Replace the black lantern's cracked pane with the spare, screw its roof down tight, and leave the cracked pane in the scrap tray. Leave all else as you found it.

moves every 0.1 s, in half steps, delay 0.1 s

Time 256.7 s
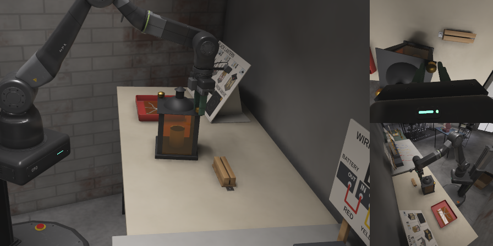C525 R526641575499600500537500407034e441545578

R498496500500454498500
R496496499500412500500
R498498498500394500500
R498498498500392500500
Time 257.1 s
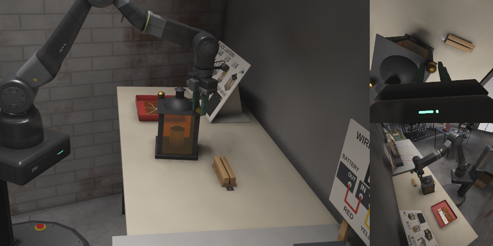C525 R526640575500600500574500433033e441544578

R498498498500390500500
R498498500500390500500
R498498500500392500500
R496498499500392500500
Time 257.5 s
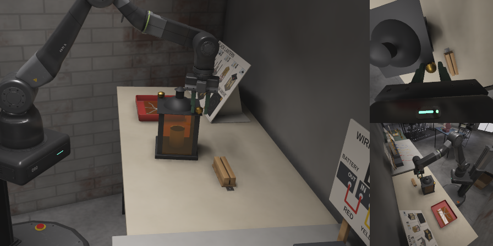C525 R526640575500600500598500520033e441544578

R496498499500390500500
R498496498500390500500
R498498500500390500500
R498498498500392500500
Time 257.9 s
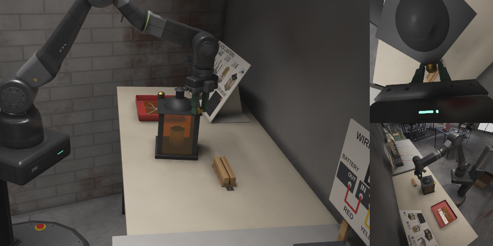C525 R526640575500600500550500586033e441544578

R498498498500392500500
R498498498500390500500
R498498500500390500500
R498498500500392500500
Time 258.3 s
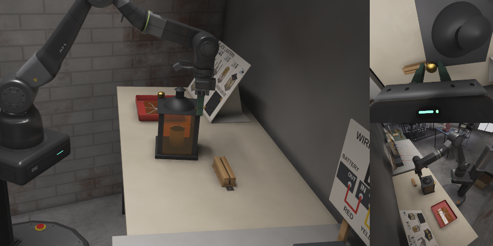C525 R526640575500600500480500598033e441544578

R496498499500392500500
R496498499500390500500
R498496498500390500500
R498496500500390500500
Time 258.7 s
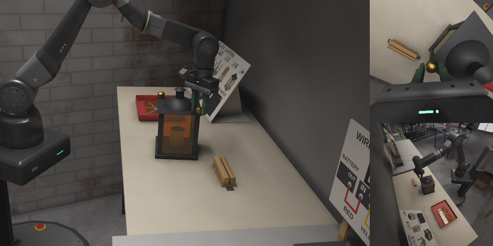C525 R526640575500600500414500550033e441544578

R498498500500392500500
R498498498500392498500
R498498498500390498500
R498498498500398500500
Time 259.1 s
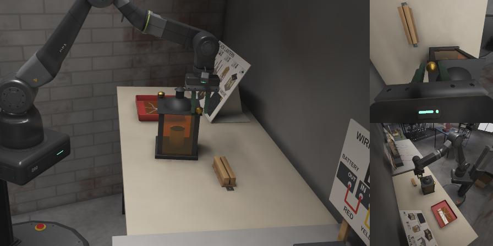C525 R526640575500600500405500470033e441544578

R498498500500438500500
R498498498500478500500
hold
R498498498500502500467
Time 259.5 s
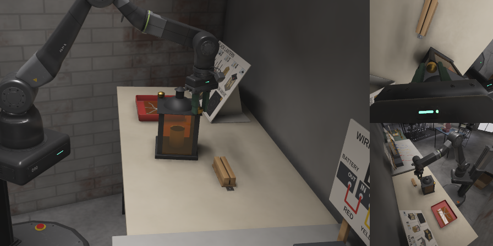C525 R526640575500600500424500436033e441544578

hold
hold
hold
hold
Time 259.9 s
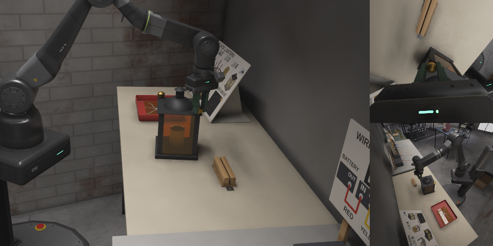C525 R526640575500600500423500436024e441544578

hold
R498498500500546500500
R498498500500592500500
R498498500500608500500
R498498500500610500500
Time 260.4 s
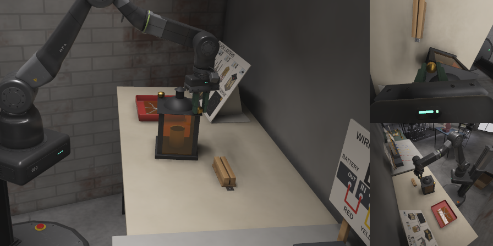C525 R526640575500600500403500476024e441544578

R498498500500610498500
R498498500500610498500
R498498500500608500500
R500498500500608500500
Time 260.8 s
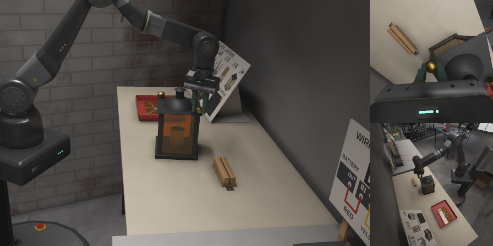C525 R526640575500600500417500556024e441544578

R500498500500610498500
R500498500500610498500
R500498500500610500500
R500498500500610500500
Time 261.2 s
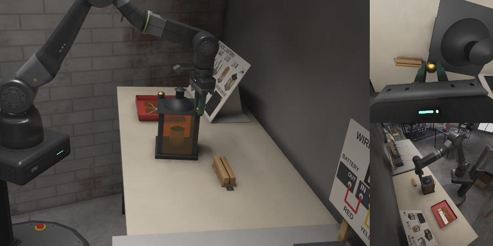C525 R526640575500600500487500599024e441544578

R500498498500608498500
R500498498500608498500
R500498498500610500500
R500498498500610500500
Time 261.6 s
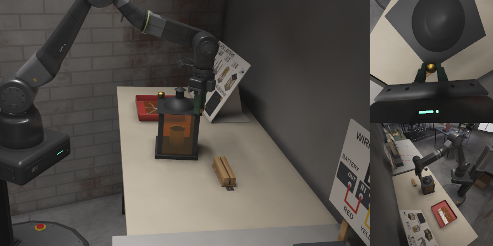C525 R526640576500600500564500576024e441544578

R500498498500608500500
R500498498500608500500
R500498496500610500500
R498498496500610500500
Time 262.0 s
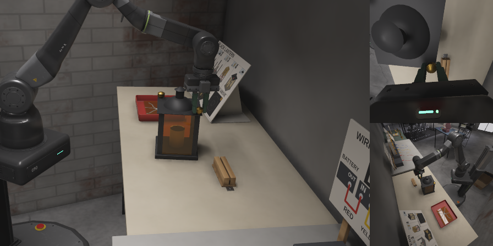C525 R526640576500600501600500503024e441544578

R498498496500610500500
R498498496500610500500
R498498496500608500500
R498498496500602500510
